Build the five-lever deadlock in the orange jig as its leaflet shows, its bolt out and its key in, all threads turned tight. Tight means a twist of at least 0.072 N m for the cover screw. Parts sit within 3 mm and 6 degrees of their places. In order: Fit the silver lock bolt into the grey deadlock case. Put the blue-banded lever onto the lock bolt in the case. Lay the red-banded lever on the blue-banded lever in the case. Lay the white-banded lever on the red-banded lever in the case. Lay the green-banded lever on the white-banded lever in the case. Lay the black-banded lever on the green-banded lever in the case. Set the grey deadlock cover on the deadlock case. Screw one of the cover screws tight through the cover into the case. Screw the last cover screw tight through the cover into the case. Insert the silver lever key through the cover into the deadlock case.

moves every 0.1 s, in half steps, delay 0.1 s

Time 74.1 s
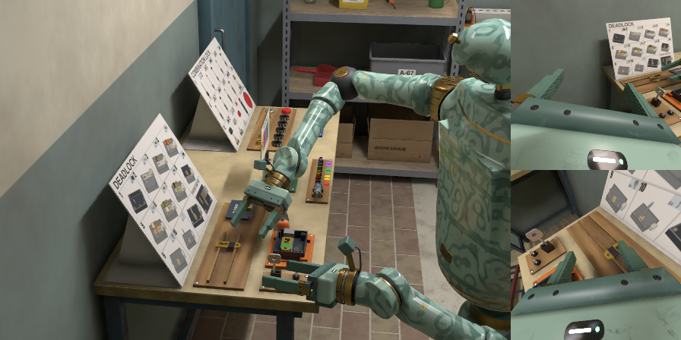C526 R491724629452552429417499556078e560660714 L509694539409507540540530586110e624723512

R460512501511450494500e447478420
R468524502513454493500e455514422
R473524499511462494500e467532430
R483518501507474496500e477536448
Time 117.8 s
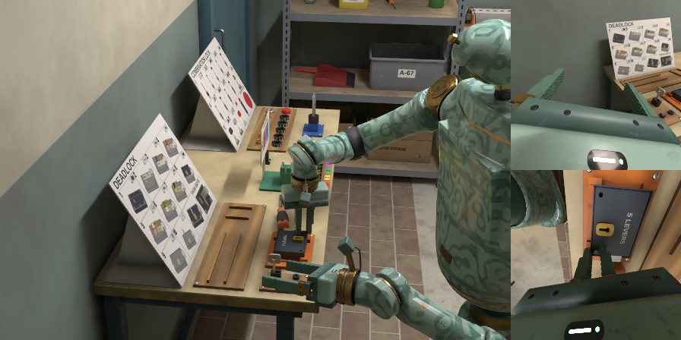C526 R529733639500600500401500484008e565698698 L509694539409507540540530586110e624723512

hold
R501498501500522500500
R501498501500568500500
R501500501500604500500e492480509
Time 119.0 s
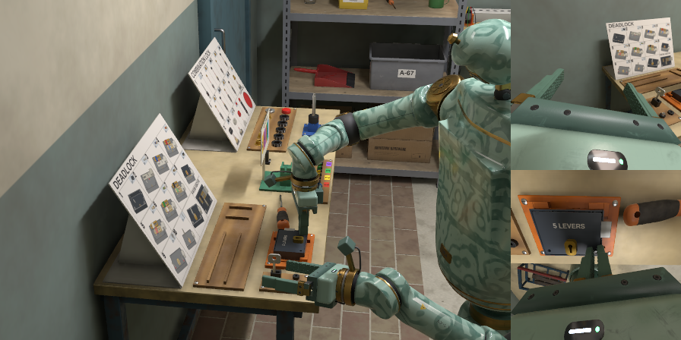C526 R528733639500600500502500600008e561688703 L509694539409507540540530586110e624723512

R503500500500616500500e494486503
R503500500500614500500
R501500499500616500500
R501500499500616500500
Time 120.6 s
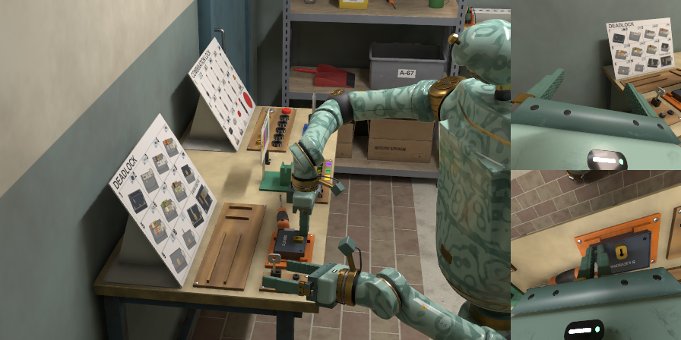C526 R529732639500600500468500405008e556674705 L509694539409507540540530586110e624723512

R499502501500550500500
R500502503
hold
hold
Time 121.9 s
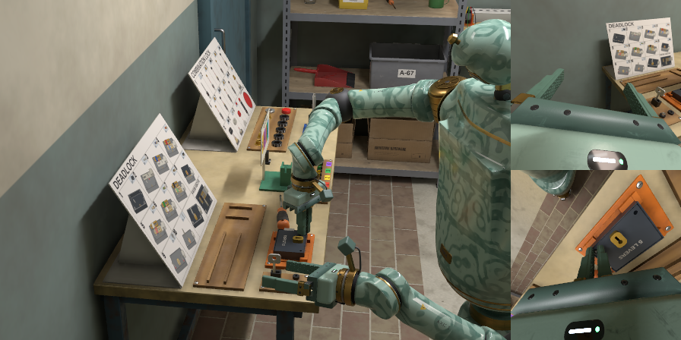C526 R529732639500600499431500428008e556672705 L509694539409507540540530586110e624723512

hold
R500500500501484501500
R499500501501442501500
R499500501500404500500
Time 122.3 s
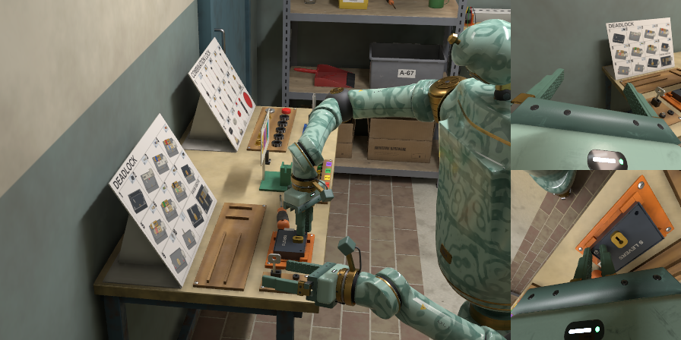C526 R529733639500600500435500424016e556672705 L509694539409507540540530586110e624723512

R500500500499388499500
R501500501500386500500
R503500500501386499500
R503498500501384499500
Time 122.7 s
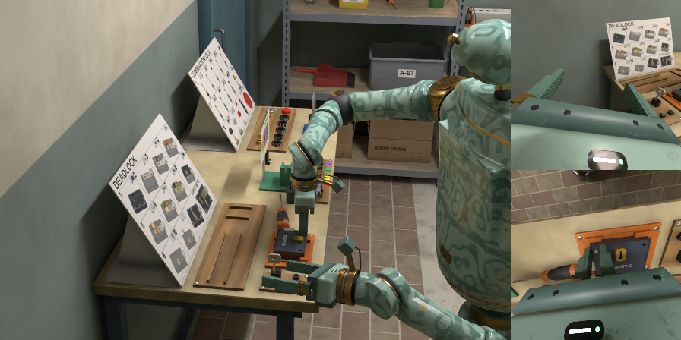C526 R528732639500600500505500400016e557675706 L509694539409507540540530586110e624723512

R500498500500384500500e506520497
R500500500500384500500
R501500499500382500500
R500500500500382500500
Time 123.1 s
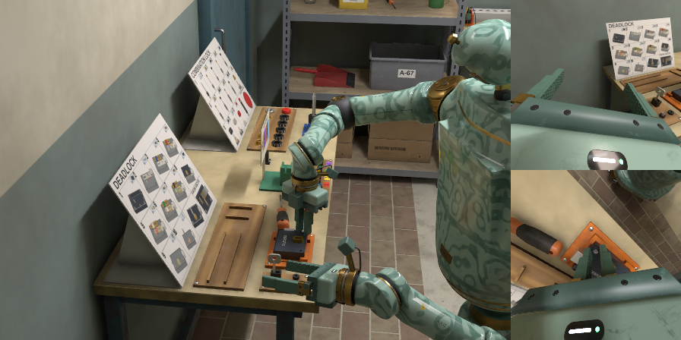C526 R529732639500600500579500439016e558678705 L509694539409507540540530586110e624723512

R500500500500386500500
R500498500500384500500e505520494
R501498499501382499500
R501500501500384500500
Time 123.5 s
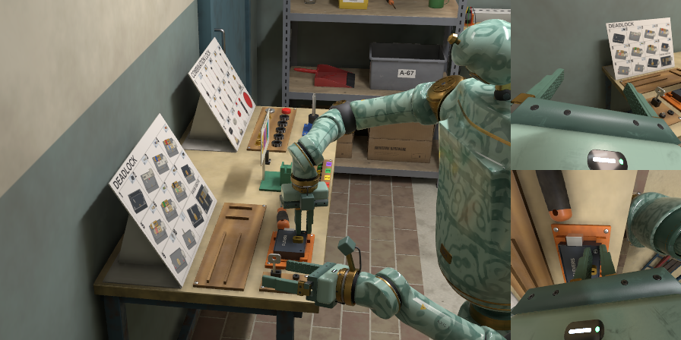C526 R528732639500600499598500521016e559682704 L509694539409507540540530586110e624723512

R500500500500386500500
R500500500500384500500
R500498500500384500500e507522493
R503500500500384500500
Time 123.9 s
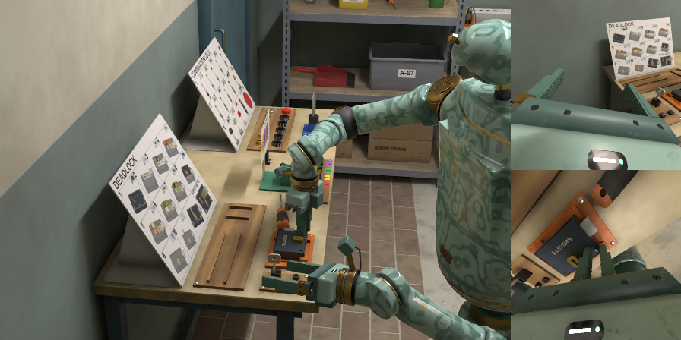C526 R528732639500600500546500589016e560685703 L509694539409507540540530586110e624723512

R503500500500382500500
R500500500500384500500
R500500500500386500500e508522491
R500500500500384500500
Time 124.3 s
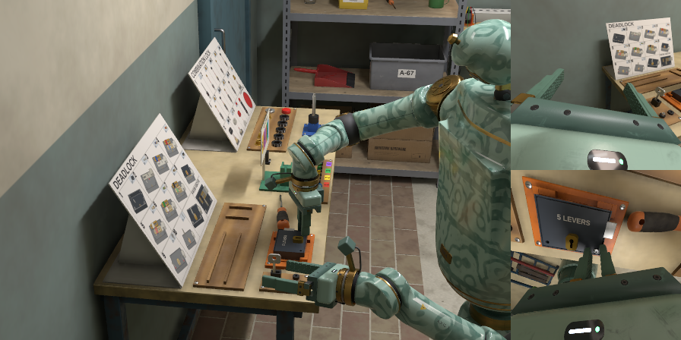C526 R529733639500600500463500593016e561689702 L509694539409507540540530586110e624723512

R501500499500382500500
R501498499500382500500e510524487
R500498500500384500500
R501500501500398500500
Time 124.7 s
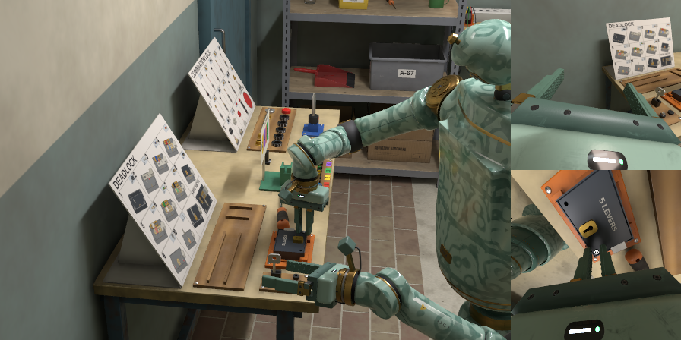C526 R529732639500600500405500532016e563694700 L509694539409507540540530586110e624723512

R501500501500442500500
R500500500500482500500
hold
hold
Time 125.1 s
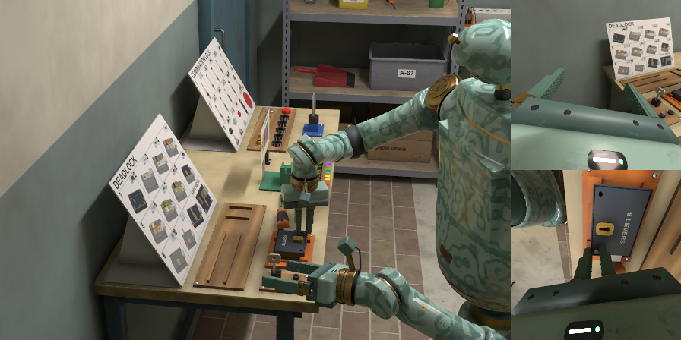C526 R528733639500600500401500484016e564697699 L509694539409507540540530586110e624723512

R500498500500502500494
hold
R501500501500500500494
R501500501500500500497
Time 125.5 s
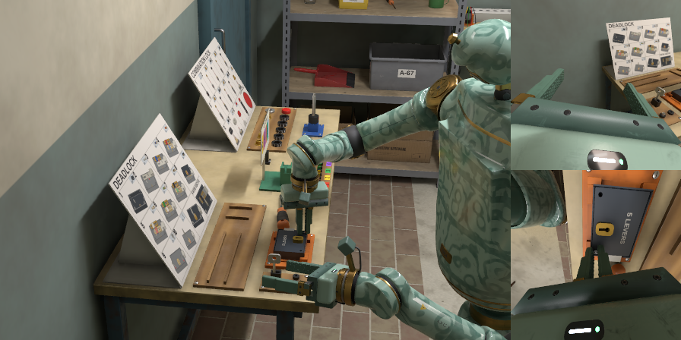C526 R528733639500600500401500485009e564697699 L509694539409507540540530586110e624723512

hold
R501500499500500500497
R501500499501514501500
R501500499500558500497e496492504
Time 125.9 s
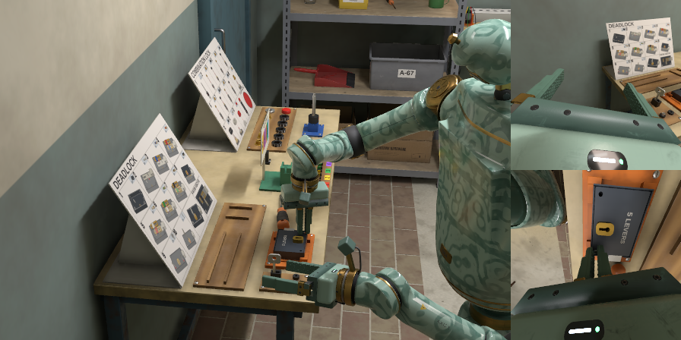C526 R528733639500600500401500485008e564697699 L509694539409507540540530586110e624723512

R500500500500598500500
R501500501500614500500
R501500501500614500500e493480510
R503500500500616500500
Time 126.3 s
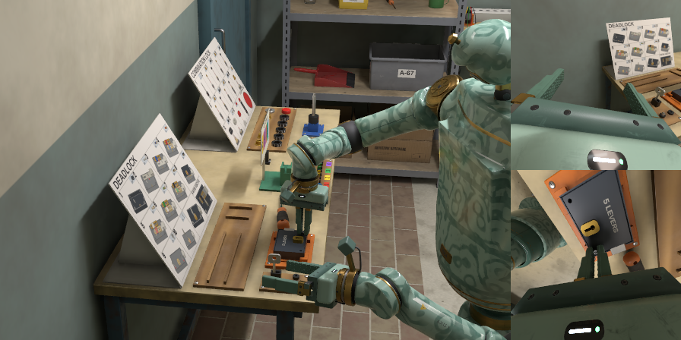C526 R528733639500600500410500544008e563693700 L509694539409507540540530586110e624723512

R503500500500616500500
R503500500500616500500
R503500500500616500500e495484506
R503500500500616500500
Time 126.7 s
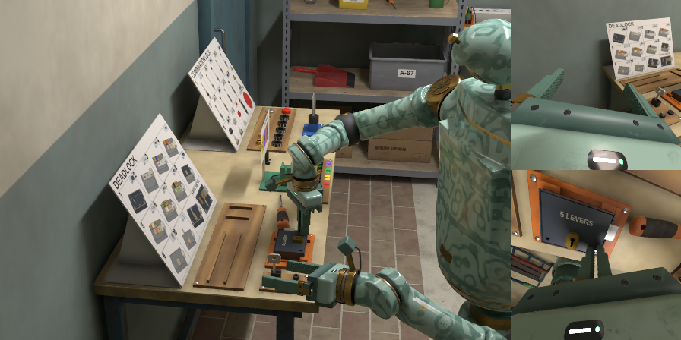C526 R528733639500600500475500597008e561688702 L509694539409507540540530586110e624723512

R503500500500614500500
R503500500500616500500
R503500500500614500500
R501500499500614500500e494488503
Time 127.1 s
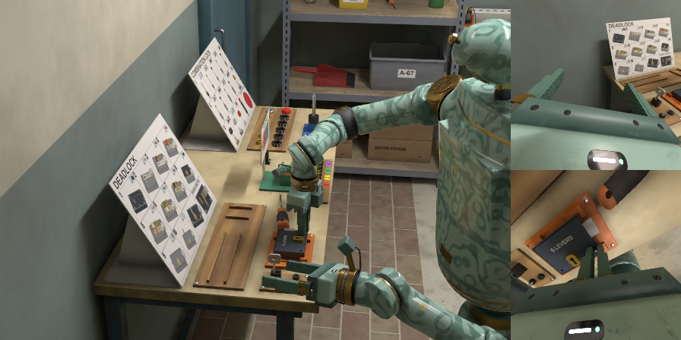C526 R528733639500600500557500582008e560684704 L509694539409507540540530586110e624723512

R501500499500616500500
R501502499500616500500
R500502500501604501500
R500502503501576501500
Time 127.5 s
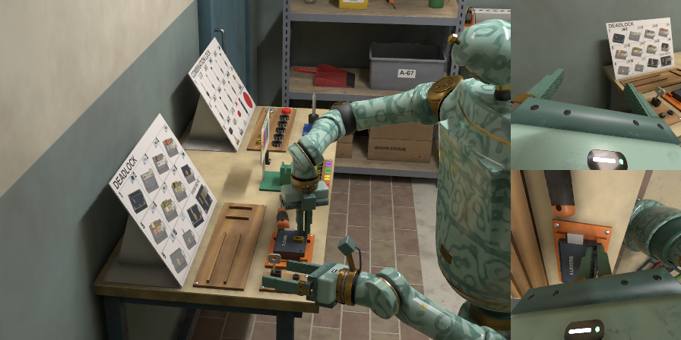C526 R529733639500600500599500511008e558681704 L509694539409507540540530586110e624723512

R500500500500492500500
hold
hold
hold
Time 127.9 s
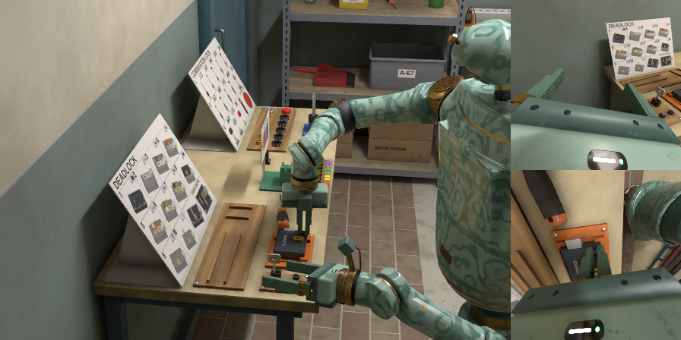C526 R529733639500600500600500496008e558680704 L509694539409507540540530586110e624723512

hold
R500500503500550500500
R500500503500600500500
R500500503500618500500
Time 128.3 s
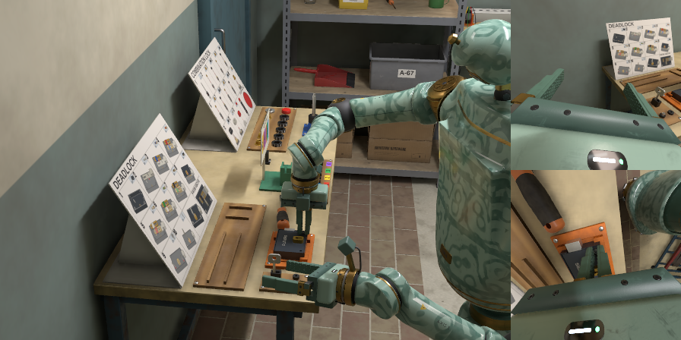C526 R529733639500600500596500471008e558679705 L509694539409507540540530586110e624723512

R500502503500610503500
R500502503500570503500
R500502503500526500500
hold
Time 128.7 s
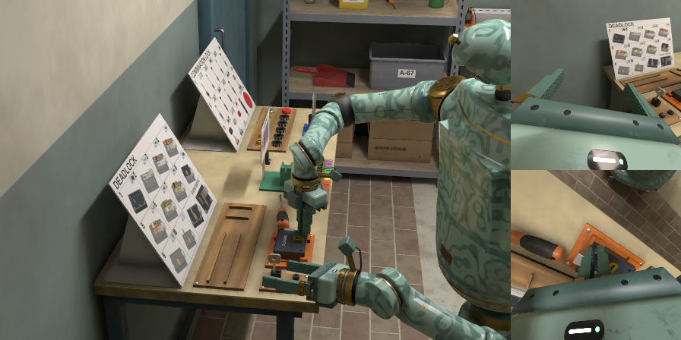C526 R529732639500600500560500420008e557676705 L509694539409507540540530586110e624723512

hold
R500500500
hold
hold
hold
R500500500500500500500
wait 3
R500500500500500500509
hold
hold
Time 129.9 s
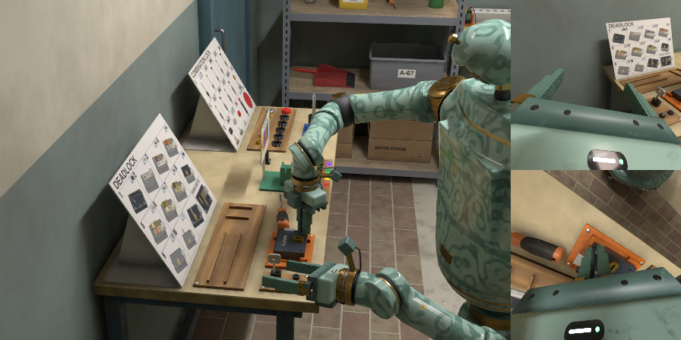C526 R529732639500600500560500420008e557676705 L509694539409507540540530586110e624723512

hold
R500496500
R501484499500498500500
R501472496500490500500
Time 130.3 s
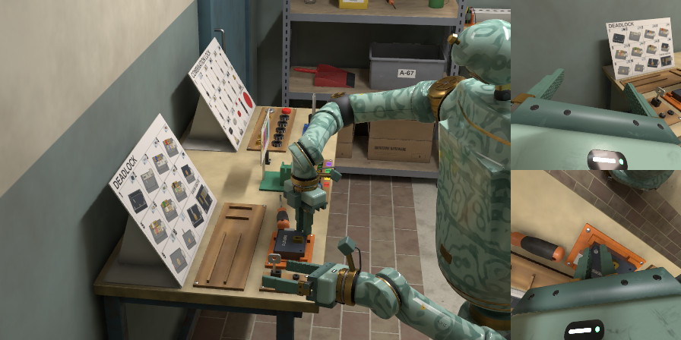C526 R529732639500600500560500420017e557676705 L509694539409507540540530586110e624723512

R499468480500464500500
R495472465500440500500
R494480456500430500500
R493490455500428500510
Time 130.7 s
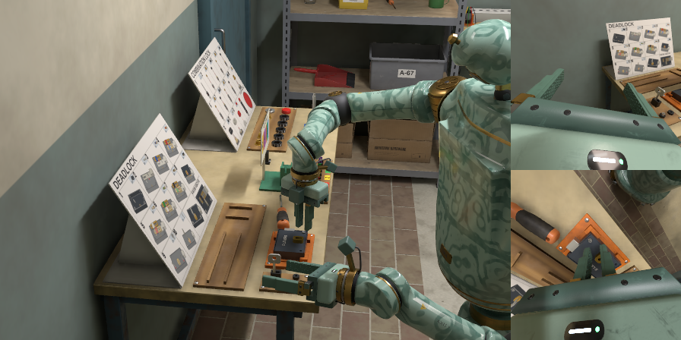C526 R528726634500600500582499442017e554673702 L509694539409507540540530586110e624723512

R494496456500426500500
R494498456500426500500
R494498456500426500500e489522456
R493500458500426503500
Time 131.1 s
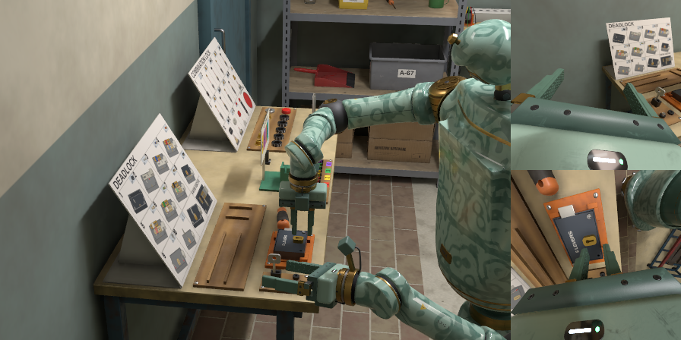C526 R527725624501600500600499493027e550676693 L509694539409507540540530586110e624723512

R493500458499428501500
R493498455500428500500
R494498453500426500500
R494500456501426501500
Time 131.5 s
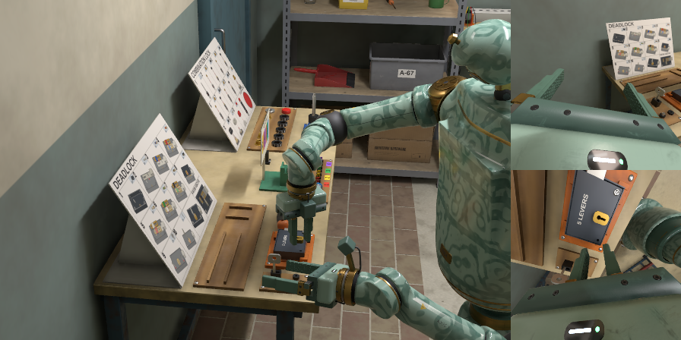C526 R525725615501600500588500547027e548680683 L509694539409507540540530586110e624723512

R493500458500426500500e499522452
R493498458500428500500
R494498456500428500500
R494500456499426501500
